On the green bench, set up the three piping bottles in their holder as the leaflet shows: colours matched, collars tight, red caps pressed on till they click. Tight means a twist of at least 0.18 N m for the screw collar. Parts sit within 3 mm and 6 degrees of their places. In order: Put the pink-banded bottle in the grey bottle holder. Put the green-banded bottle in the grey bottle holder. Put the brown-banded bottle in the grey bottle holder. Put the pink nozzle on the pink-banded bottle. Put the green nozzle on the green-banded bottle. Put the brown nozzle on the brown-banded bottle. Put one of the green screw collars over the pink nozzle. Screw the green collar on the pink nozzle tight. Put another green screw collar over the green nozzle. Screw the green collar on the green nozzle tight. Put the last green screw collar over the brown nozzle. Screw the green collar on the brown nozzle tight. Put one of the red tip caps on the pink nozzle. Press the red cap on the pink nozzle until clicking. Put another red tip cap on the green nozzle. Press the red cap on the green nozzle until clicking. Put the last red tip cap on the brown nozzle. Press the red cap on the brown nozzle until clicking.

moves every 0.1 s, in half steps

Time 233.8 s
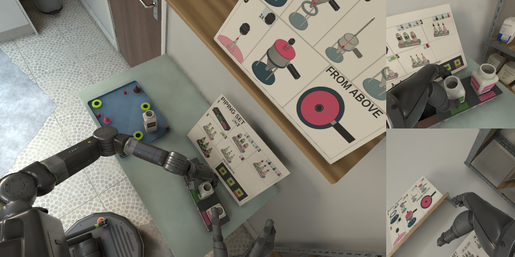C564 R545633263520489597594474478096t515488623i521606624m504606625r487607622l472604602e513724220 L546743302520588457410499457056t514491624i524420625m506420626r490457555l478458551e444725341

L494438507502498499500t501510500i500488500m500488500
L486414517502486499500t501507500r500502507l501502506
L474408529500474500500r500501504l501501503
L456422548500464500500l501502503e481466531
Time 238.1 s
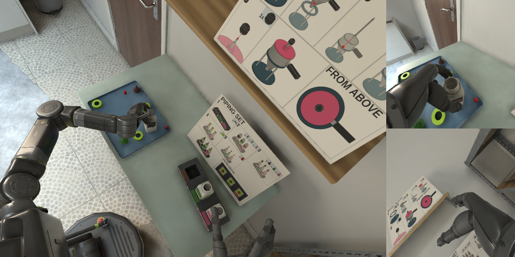C564 R545633263520489597594474478096t515488623i521606624m504606625r487607622l472604602e513724220 L481743381545588517536500407075t515498624i524408625m506408626r490459566l479461559e392718361

L502508499
hold
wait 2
Lt500495500i500505500m500505500
hold
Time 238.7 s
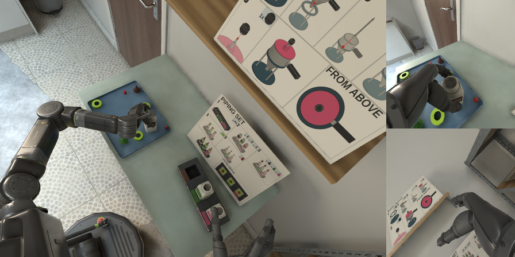C564 R545633263520489597594474478096t515488623i521606624m504606625r487607622l472604602e513724220 L481744381545587517536500407073t515497624i524409625m506409626r490459566l479461559e393718361

Lt500495500i500505500m500505500
Lt500495500i500505500m500505500
Lt500495500i500505500m500505500
Lt500495500i500505500m500505500
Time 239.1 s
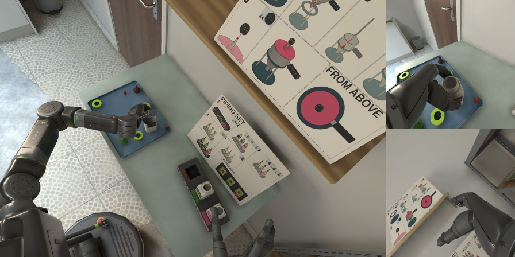C564 R545633263520489597594474478096t515488623i521606624m504606625r487607622l472604602e513724220 L481744381545587517536500407059t515491624i524416625m506416626r490459566l479461559e393718361

Lt500496500i500505500m500505500
Lt500496500i500505500m500506500
Lt500496500i500505500m500506500
Lt499500500i500501500m500501500
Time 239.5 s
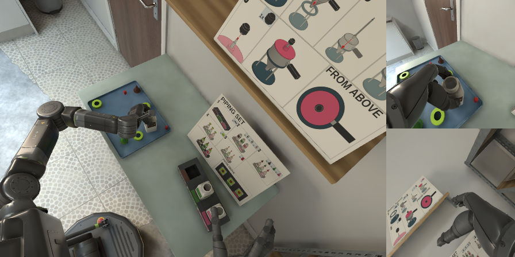C564 R545633263520489597594474478096t515488623i521606624m504606625r487607622l472604602e513724220 L481744381545587518536500407051t515488624i524422626m506422626r490459566l479461559e393718361

Lt500495500i499501500m500501499
Lt500489499i499503499m500503498r500500497l500499498
Lt501487498i499505499m500505498l501500497
Lt501489499l501500497
L500486496500502500500t501489499i500507500m500507499r500500497l501500497
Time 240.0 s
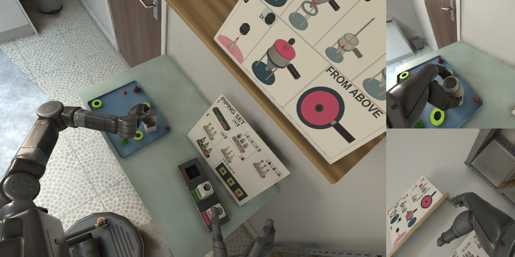C564 R545633263520489597594474478096t515488623i521606624m504606625r487607622l472604602e513724220 L481744381545587517536500407049t515486624i523422625m506421625r491459563l479461557e393718361

L505468491500506500500
L514456483500514500500r499500497l500500498
L527464468499524503500t500488499r499500497l500500498
L539474456499532503500e521494502
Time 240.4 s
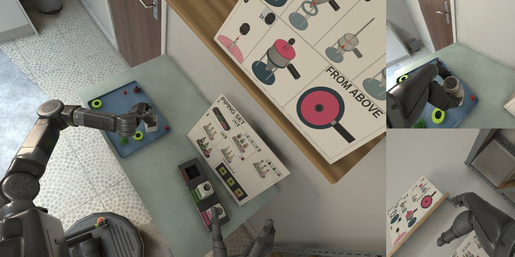C564 R545633263520489597594474478096t515488623i521606624m504606625r487607622l472604602e513724220 L484738378546588513528500404049t515487624i524423626m506422625r490460559l479461554e394717361

L549482447497536503500r500499497l500499498e527496501
L553484443497540503500
L555484442498542505500
L557484441500542504500t501488499r500499499l500499499
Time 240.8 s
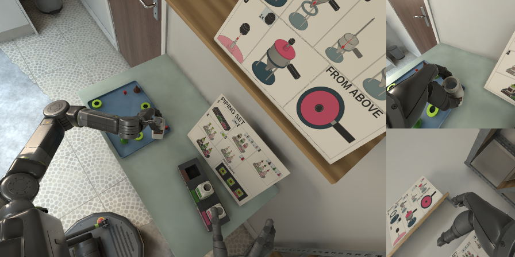C564 R545633263520489597594474478096t515488623i521606624m504606625r487607622l472604602e513724220 L494736368545589500502499400049t515487624i524423626m506422625r490459557l479460552e400717361

L555484442499542503500
L554486440497542503500
L554486440497542503500r500499499l500499499
L557486441497540503500
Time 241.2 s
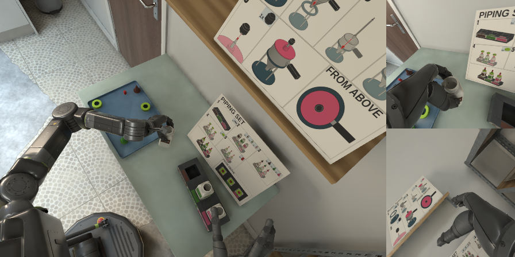C564 R545633263520489597594474478096t515488623i521606624m504606625r487607622l472604602e513724220 L505733357541590487475497403049t515487624i524423626m506422625r490458556l478459551e408717360

L557484441499542503500e547494492
L557484441500542504500e549490491
L555484442500542504500
L557486441497540503500
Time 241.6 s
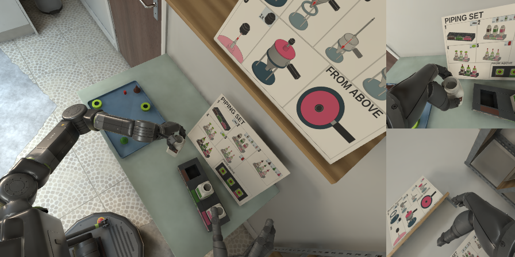C564 R545633263520489597594474478096t515488623i521606624m504606625r487607622l472604602e513724220 L516731345532591476449495414049t515487624i524423626m506422625r490457556l478458550e418716358

L557486441497540503500
L556486440497540503500
L556486440497542503500
L556488440499542503500t502487499
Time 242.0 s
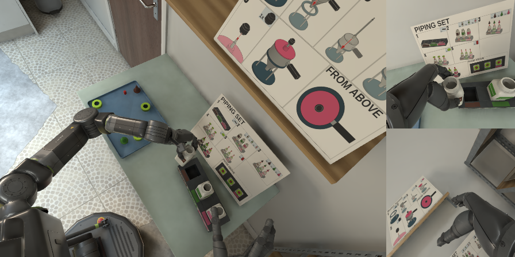C564 R545633263520489597594474478096t515488623i521606624m504606625r487607622l472604602e513724220 L527729334521592466428492431049t515487624i524423626m506422625r490457556l478458550e429715354

L555492442499540503500
L549498449499534503500
L537508459499526503500
L523510474498518501500
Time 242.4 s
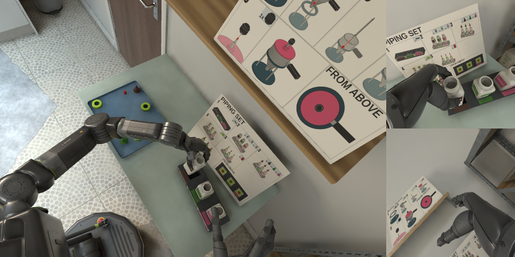C564 R545633263520489597594474478096t515488623i521606624m504606625r487607622l472604602e513724220 L536729324511592462414489450049t516486625i524422626m506422625r490457556l478458550e439714349

L509506487
hold
hold
hold
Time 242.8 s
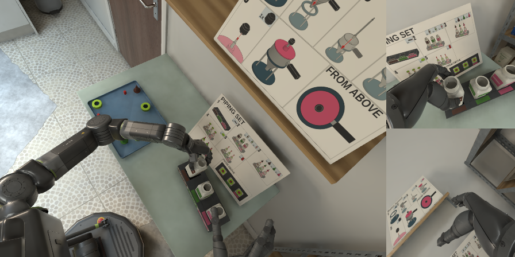C564 R545633263520489597594474478096t515488623i521606624m504606625r487607622l472604602e513724220 L538730323509591461412489454049t516486625i524422626m506422625r490457556l478458550e440715348

hold
hold
L497498499
hold
hold
L497498499
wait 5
Lt500488499m499505500
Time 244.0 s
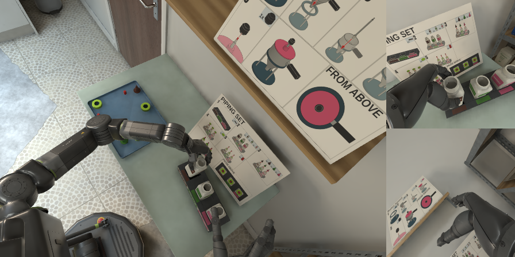C564 R545633263520489597594474478096t515488623i521606624m504606625r487607622l472604602e513724220 L537730323509591461412489454049t516486625i524422626m506422625r490457556l478458550e440715348

hold
hold
L499506498499502498500
L500514496497502497500
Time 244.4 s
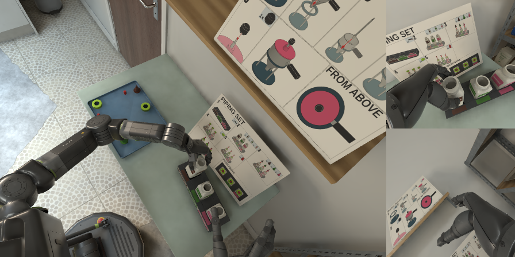C564 R545633263520489597594474478096t515488623i521606624m504606625r487607622l472604602e513724220 L538731323510591460412489454049t515486625i524422626m506422626r490457556l478458550e440715348

L500516496495502498500
L501510497
L504506498
L506502495
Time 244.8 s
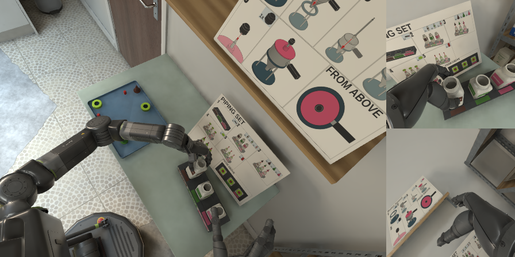C564 R545633263520489597594474478096t515488623i521606624m504606625r487607622l472604602e513724220 L538734322510590458411489455049t515486625i524422626m506422626r490457556l478458550e439717348

L508500494
L505500496501500497500
L497504499499500494500
L487510501497500488500
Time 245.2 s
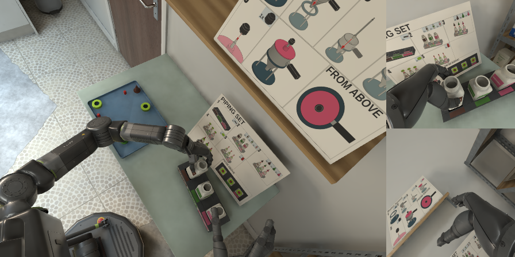C564 R545633263520489597594474478096t515488623i521606624m504606625r487607622l472604602e513724220 L539734322512590458411491455049t516487625i524422626m505422626r490457556l478458550e440718347

L482516504495500485500e459524516
L478522505494500483500
L480528505495500485500
L482532504496500486500
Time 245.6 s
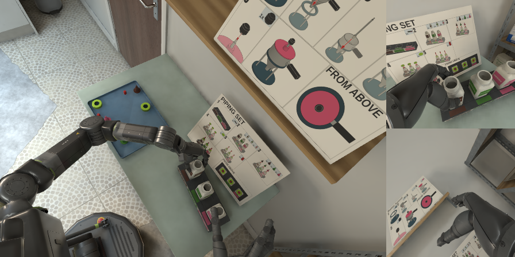C564 R545633263520489597594474478096t515488623i521606624m504606625r487607622l472604602e513724220 L536739323521587455411499455049t516486625i524422626m505422626r490457556l478458550e431723350

L489528500
L494522501
hold
hold
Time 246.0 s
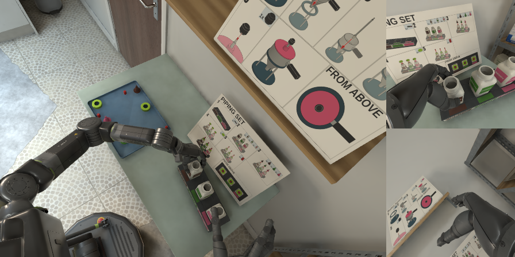C564 R545633263520489597594474478096t515488623i521606624m504606625r487607622l472604602e513724220 L535743323523586455411501455049t516486625i524422626m506422626r490457556l478458550e428726350

L499500498t499488499m501505499
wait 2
Lt499493499i500503499m500503499
L499500498500502500500t500499500i500501500m499500500
Lt500501500i500499500m499499500
L499498498t500501500i500498500m500498500
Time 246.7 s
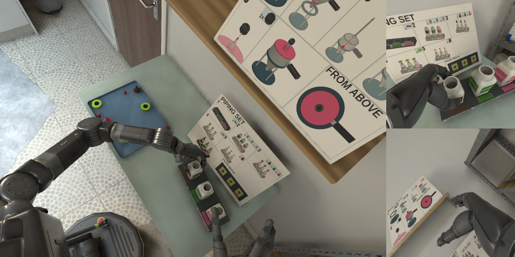C564 R545633263520489597594474478096t515488623i521606624m504606625r487607622l472604602e513724220 L535743323523586455410500456051t516488625i524421626m506421626r490457556l478458550e428726350

Lt500502500i500498500m500498500
L497492499t500502500i500497500m500497500
L496470502t499507500i500492500m500492500r500502502l500501501
L494446507t499510500i500488500m500488500r500502506l501502505
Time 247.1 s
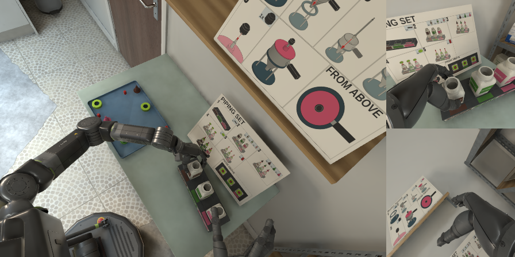C564 R545633263520489597594474478096t515488623i521606624m504606625r487607622l472604602e513724220 L535740324523586454410500456063t515493625i524415626m506415626r490459557l478459551e428726351

L493424510t499508500r500501505l500502504
L492420510t500504500r500501503l501501506
L494442507r500500502
Li499500500r500500502l501500504
